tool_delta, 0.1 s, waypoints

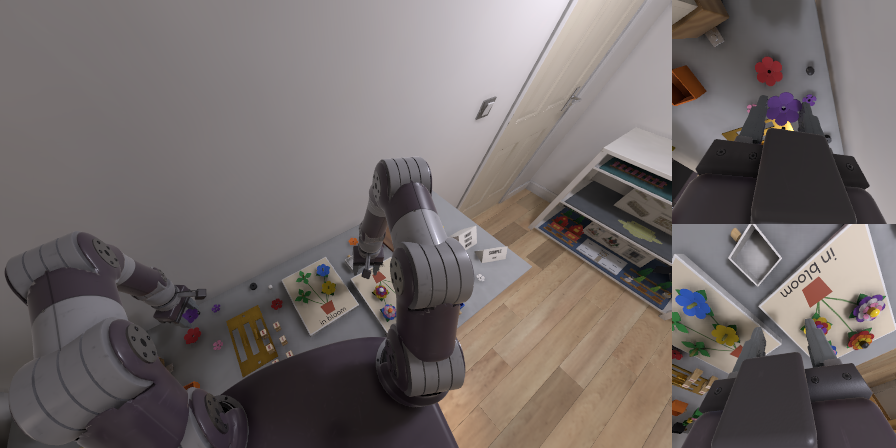R 104 760 424, 0 100 -1, 100 0 1, 58. L -461 766 267, -1 100 0, 2 0 100, 45. Base. Head -17 50. Camera 872, 0 76 64, 100 0 0

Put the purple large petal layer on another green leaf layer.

R500500500500500500500 L398539500499499552499 B500500499 E501500
